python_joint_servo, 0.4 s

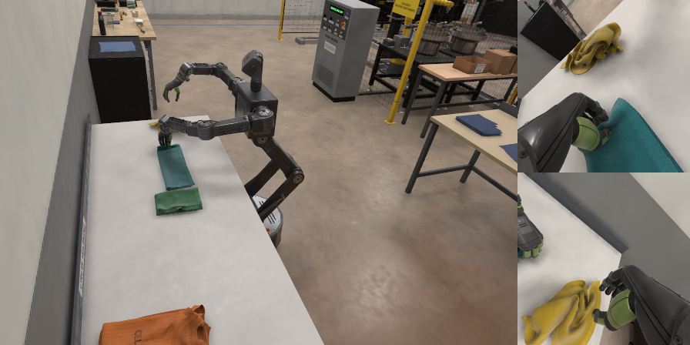R joints 94 85 -80 116 77 -71 33, 445 -388 1024, 1 0 -100, 100 -1 1, 36, tips 15 21 124, 21 72 125, 4 72 125, -13 73 122, -28 75 109. L joints 81 -4 -95 50 103 -60 -41, 519 -121 836, 0 17 -98, 1 98 17, 7, tips 16 -40 122, 21 -62 124, 4 -63 125, -13 -61 122, -28 -62 109. Torso joints 386. Base. Camera 718 1778 2001, -32 -75 -58, -94 34 8
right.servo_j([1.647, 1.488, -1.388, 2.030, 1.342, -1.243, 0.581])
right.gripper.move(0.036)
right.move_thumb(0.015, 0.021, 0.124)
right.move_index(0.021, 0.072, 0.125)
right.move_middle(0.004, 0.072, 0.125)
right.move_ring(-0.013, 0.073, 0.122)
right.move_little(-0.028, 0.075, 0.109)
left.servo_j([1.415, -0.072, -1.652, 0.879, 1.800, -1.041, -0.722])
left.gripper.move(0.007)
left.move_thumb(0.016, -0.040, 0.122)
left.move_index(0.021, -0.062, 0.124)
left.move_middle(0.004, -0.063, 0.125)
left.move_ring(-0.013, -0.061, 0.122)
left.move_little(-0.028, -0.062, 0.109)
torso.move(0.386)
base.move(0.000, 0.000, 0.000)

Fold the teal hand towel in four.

right.servo_j([1.647, 1.486, -1.388, 2.029, 1.342, -1.244, 0.581])
right.move_thumb(0.015, 0.022, 0.124)
right.move_little(-0.028, 0.074, 0.109)
left.servo_j([1.412, -0.069, -1.658, 0.874, 1.795, -1.050, -0.725])
left.gripper.move(0.000)
left.move_thumb(0.017, -0.052, 0.116)
left.move_index(0.020, -0.051, 0.121)
left.move_middle(0.004, -0.057, 0.123)
left.move_ring(-0.013, -0.058, 0.122)
left.move_little(-0.028, -0.060, 0.109)
